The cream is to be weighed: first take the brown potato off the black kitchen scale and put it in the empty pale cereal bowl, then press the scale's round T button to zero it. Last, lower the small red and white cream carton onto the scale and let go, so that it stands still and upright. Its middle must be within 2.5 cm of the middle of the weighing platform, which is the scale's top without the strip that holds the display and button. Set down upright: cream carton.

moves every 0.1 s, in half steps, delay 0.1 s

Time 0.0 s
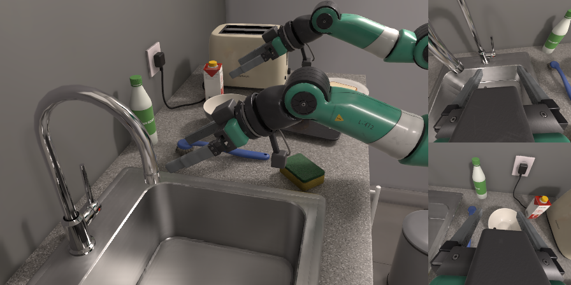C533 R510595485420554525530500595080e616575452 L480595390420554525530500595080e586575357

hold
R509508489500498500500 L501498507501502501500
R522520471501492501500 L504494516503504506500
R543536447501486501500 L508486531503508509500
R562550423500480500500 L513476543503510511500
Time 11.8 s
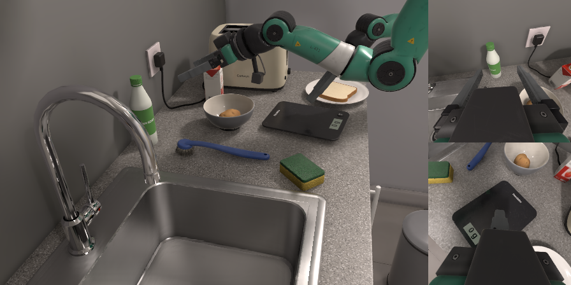C533 R568628495438576479468500595000e664574523 L480590472418547533538500593080e585575430

R609528492505488485500
R584518494503490489500
R551510498
hold
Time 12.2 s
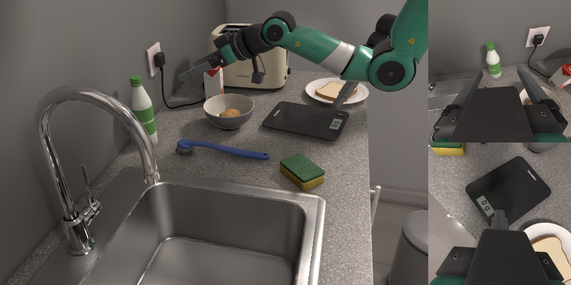C533 R583632494445581477462500593000e672569531 L480590472418547533537500593080e585575430

R508502500501498499500
hold
hold
R499500499
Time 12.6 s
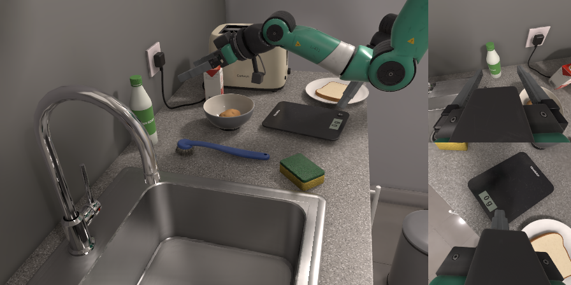C533 R584632494446581477462500592000e672568531 L480590472418547533537500593080e585575430

hold
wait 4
R501500499
hold
hold
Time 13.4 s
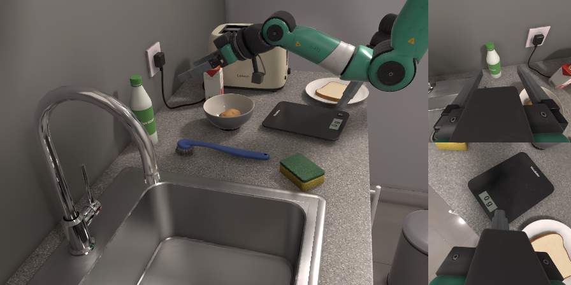C533 R584632494446581477461500592000e672569532 L480590472418547533537500593080e585575430

hold
R500514500
R499526501
R499534501
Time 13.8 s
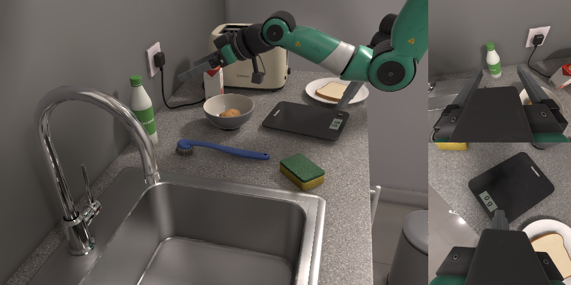C533 R584633494446581477461500592000e671569532 L480590472418547533537500593080e585575430

R500532500
R500528500
R500522500
R500514500
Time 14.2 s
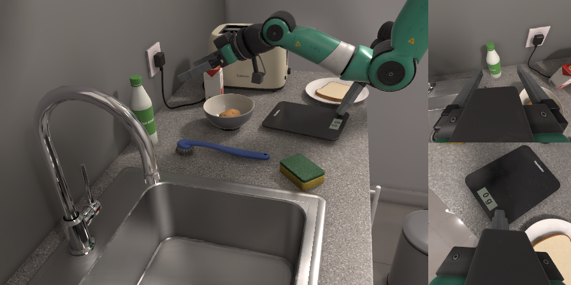C533 R584638494446581477461500592000e671569531 L480590472418547533537500593080e585575430

hold
hold
hold
R493492504501502499540
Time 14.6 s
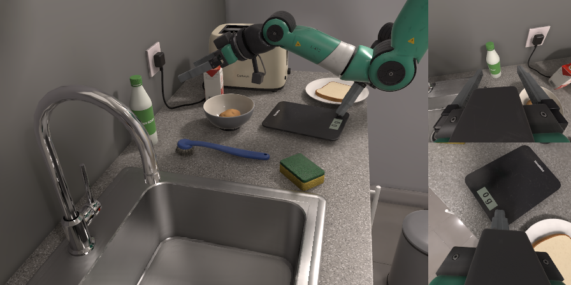C533 R584638494445580477461500592000e671569531 L480590472418547533537500593080e585575430

R480470511500506500540
R449448527497512506540
R417434544496518513540
R392440558495522515540
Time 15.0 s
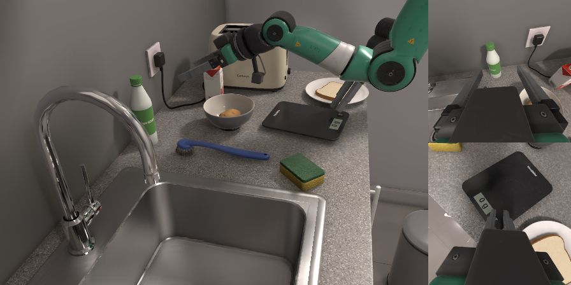C533 R578632497442579479466501594031e671570525 L480590472418547533537500593080e585575430

R379452567495524518540
R371462571495526518535
R371466574497526520500
R371466574498528518500
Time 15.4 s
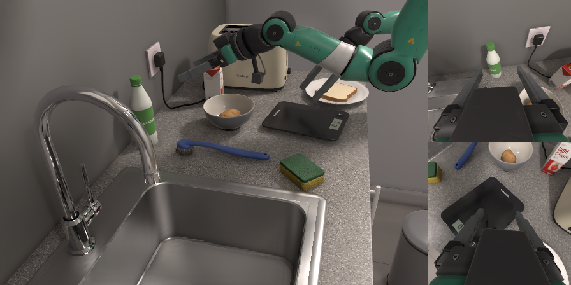C533 R557625508432572485480501598080e660575515 L480590472418547533537500593080e585575430

R371466574498528518500
R373464573498528518500
R373462573500526517500
R374460571501526518500
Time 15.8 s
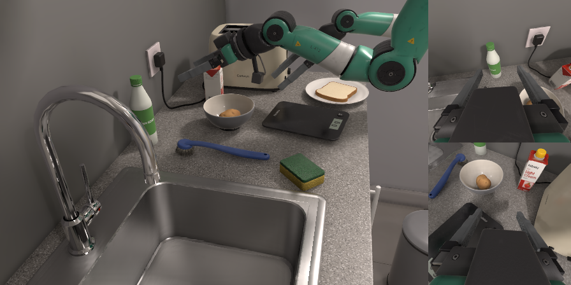C533 R536619520424565496495500600080e644579515 L480590472418547533537500593080e585575430

R374458571501526518500
R380460569501526516500
R387462567501524516500
R406468555501520513500
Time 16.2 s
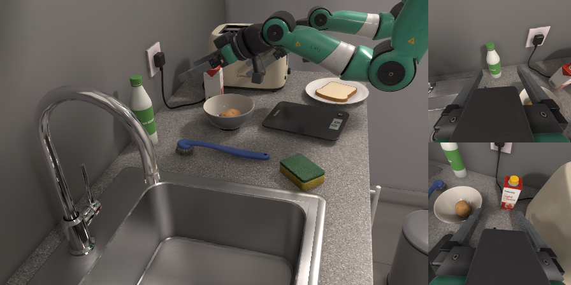C533 R516612531418557507509500600080e626578518 L480590472418546533537500593080e585575430

R427476543501516510500
R456486523501510507500
hold
R494498503
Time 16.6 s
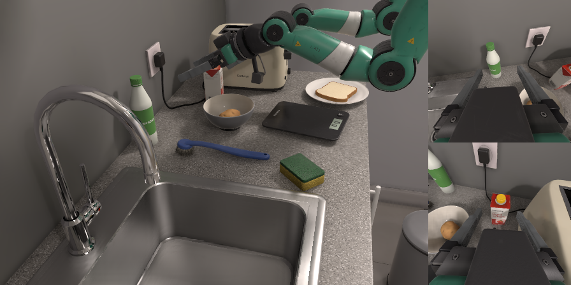C533 R506609537416553513516500599080e618576519 L480590472418547533537500593080e585575430

hold
hold
R486520503500500497500
R470540507500500494497
R448556509499500493500
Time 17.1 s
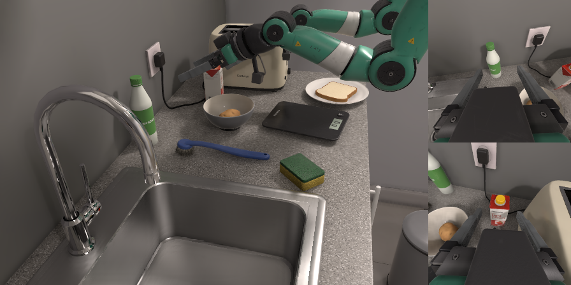C533 R504612537417554514516500599080e616576519 L480590472418547533537500593080e585575430

R433562512
R430560512499500496497
R436550512
R448538509500500500497
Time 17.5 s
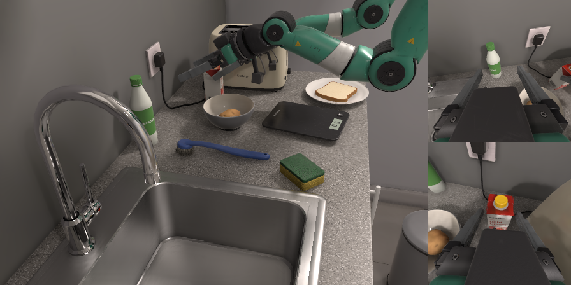C533 R493622539418556513516500599074e602570522 L480590472418546533537500593080e585575430

R460528508500500500500
R476518504500500500497
hold
R497504500500500500497
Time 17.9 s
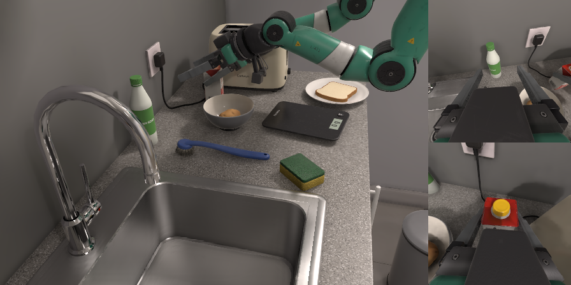C533 R488625540418556513516500599068e594565523 L480590472418547533537500593080e585575430

hold
R500500500500500500497
hold
R500500500501500499497
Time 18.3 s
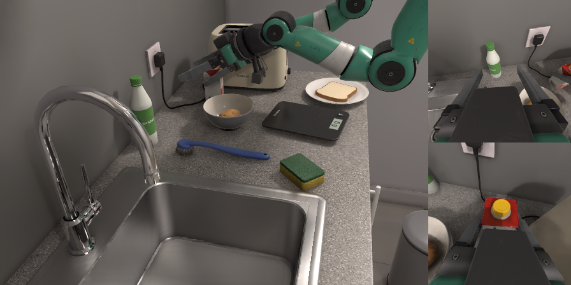C533 R488625540418555513516500599062e594565523 L480590472418547533537500593080e585575430

hold
R500500500500500500497
hold
R500500500500500500497
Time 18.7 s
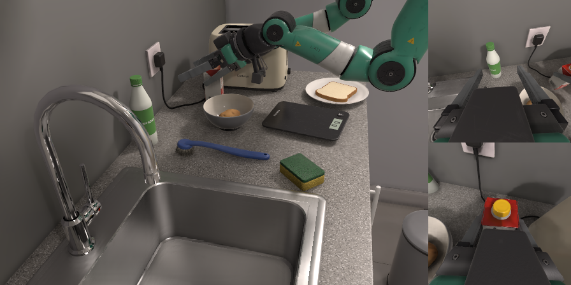C533 R488625540418556513516500599056e594565523 L480590472418547533537500593080e585575430

hold
hold
hold
hold
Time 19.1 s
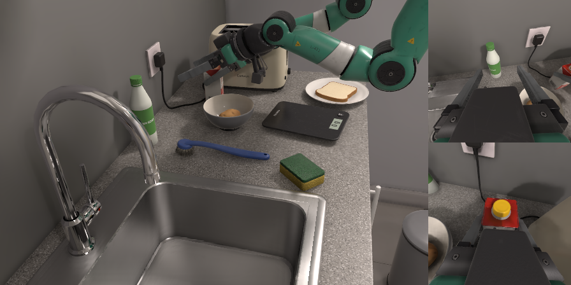C533 R488625540418556514516500599055e594565523 L480590472418547533537500593080e585575430

R504484499
R510468496
R526448489500496500500
R547442480500494500500
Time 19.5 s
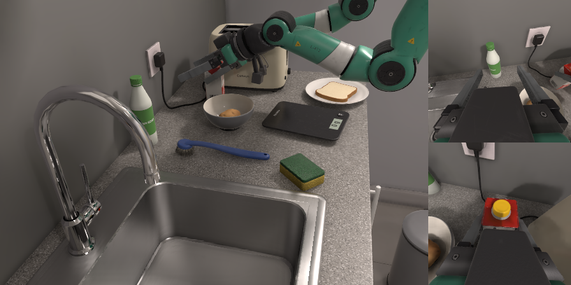C533 R490621540418556513516500599055e598568522 L480590472418547533537500593080e585575430

R574448467500490500500
R594460456500490500500
R604474449500488500500
R607486444500488500500
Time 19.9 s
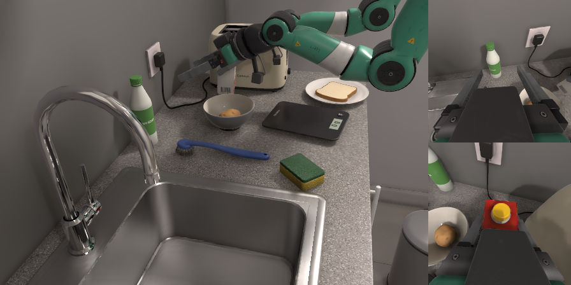C533 R503614533418557509510500599055e614575519 L480590472418547533538500593080e585575430

R606494440499486501500
R604498435499486501500
R602500430499486501500
R597502425500486500500
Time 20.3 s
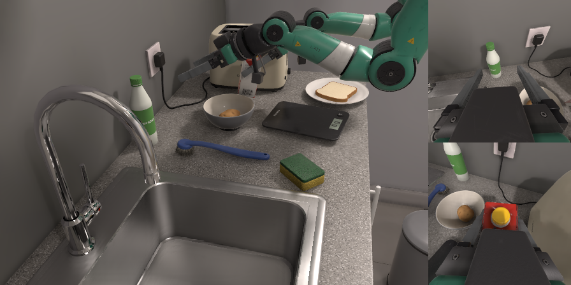C533 R521613523418557502503500600055e632579516 L480590472418547533538500593080e585575430

R592504420500486500500
R588504415500486500500
R585506412499486501500
R584508411500486503500
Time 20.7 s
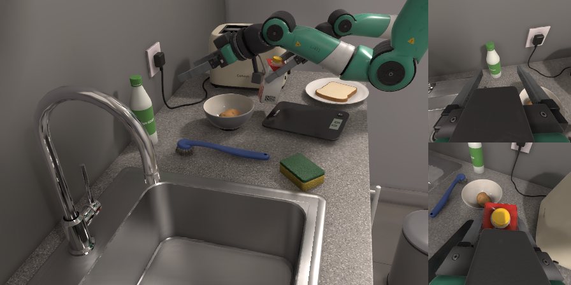C533 R536614510418557496496500600054e647578517 L480590472418547533537500593080e585575430

R578510416500486503500
R569510425499488501500
R555508442499490501500
R540506455
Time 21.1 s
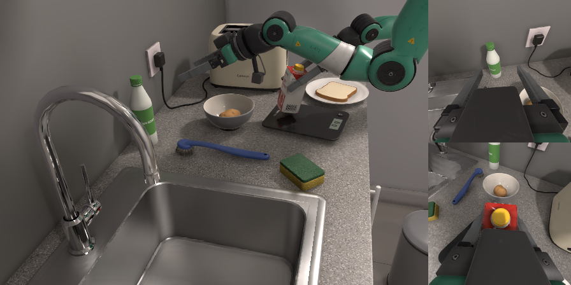C533 R548616497418556491489500599054e656576523 L480590472418547533537500593080e585575430

R526504472500496500500
hold
hold
hold
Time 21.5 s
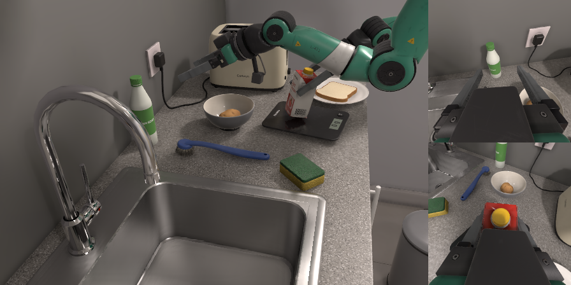C533 R551616494418556490487500599054e657576525 L480590472418547533537500593080e585575430

hold
R499502501502498493500
R500502500502496487500
R500502500502494482500
